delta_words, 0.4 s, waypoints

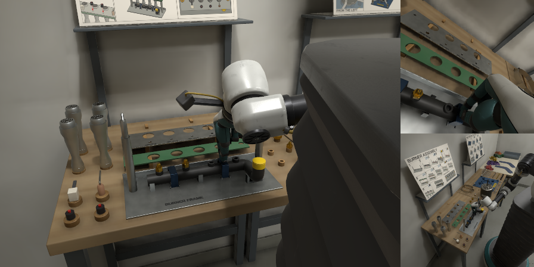R 47 339 577, -1 100 0, -9 0 100, 0, tips 14 42 124, 17 51 126, 7 45 63, -10 43 56, -22 42 51. Base. Camera 393, -1 44 90, 100 2 0

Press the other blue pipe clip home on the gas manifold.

R right 1 down 6 tipaway 0t502514494i503486494m500500500r500500500l501500500 B500500500
